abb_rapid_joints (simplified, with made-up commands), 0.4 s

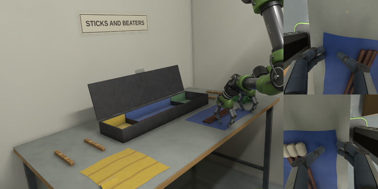R joints -35 -38 119 -29 -51 -132, 260 -146 825, 0 0 -100, -100 1 0, 30, tips 0 -24 145, 12 23 147, -12 23 146. L joints -37 -36 118 -29 -52 -132, 264 137 825, 0 0 -100, 100 0 0, 30, tips 0 24 145, 12 -23 147, -12 -23 146. Torso joints 716. Base. Camera -282 1231 1295, 72 -66 -24, -69 -72 -8
T_ROB_R: MoveAbsJ [-34.8,-37.7,118.9,-28.9,-50.5,-132.3], v10, fine, tool0;
T_ROB_R: g_MoveTo 30.1;
T_ROB_R: Set_thumb [0.0,-24.0,145.4];
T_ROB_R: Set_index [11.5,23.0,146.8];
T_ROB_R: Set_middle [-11.5,23.5,146.3];
T_ROB_L: MoveAbsJ [-36.7,-36.4,118.5,-29.0,-52.1,-131.7], v10, fine, tool0;
T_ROB_L: g_MoveTo 30.4;
T_ROB_L: Set_thumb [0.0,24.1,145.1];
T_ROB_L: Set_index [11.5,-23.3,147.0];
T_ROB_L: Set_middle [-11.5,-23.4,146.4];
Set_torso [715.6];
Set_base [0.0,0.0,0.0];

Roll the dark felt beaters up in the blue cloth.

T_ROB_R: MoveAbsJ [-34.7,-37.3,117.1,-29.4,-49.2,-131.4], v30, fine, tool0;
T_ROB_R: g_MoveTo 30.3;
T_ROB_R: Set_thumb [0.0,-24.1,145.3];
T_ROB_R: Set_index [11.5,23.1,146.7];
T_ROB_R: Set_middle [-11.5,23.6,146.2];
T_ROB_L: MoveAbsJ [-36.7,-36.0,116.6,-29.7,-50.8,-130.7], v30, fine, tool0;
T_ROB_L: g_MoveTo 30.6;
T_ROB_L: Set_thumb [0.0,24.4,145.1];
T_ROB_L: Set_index [11.5,-23.2,147.1];
T_ROB_L: Set_middle [-11.5,-23.7,146.4];
